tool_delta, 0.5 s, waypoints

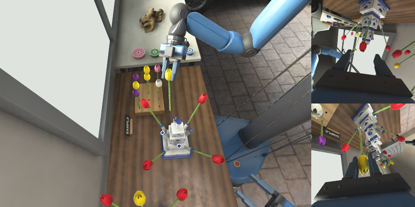R 20 501 401, -19 73 -65, 89 -15 -44, 30. L 272 624 9, -64 15 75, -76 4 -65, 67. Base. Camera 1618, -6 87 48, 100 7 0

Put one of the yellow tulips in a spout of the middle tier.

R470531485502488519499 L500500500500500500500 B500501500
